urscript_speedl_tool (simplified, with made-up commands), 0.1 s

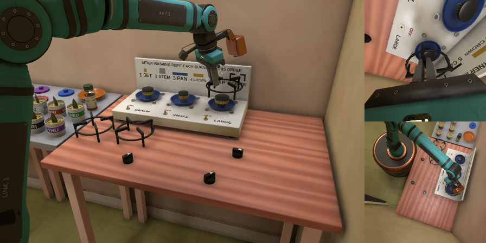R 105 363 950, 23 97 11, -45 0 89, 6. Camera 522, -1 48 88, 100 2 0

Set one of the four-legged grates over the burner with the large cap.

speedl(in_tool([0.012, 0.000, 0.047, 0.00, 0.00, 0.00]), a=5)
rq_move(255)
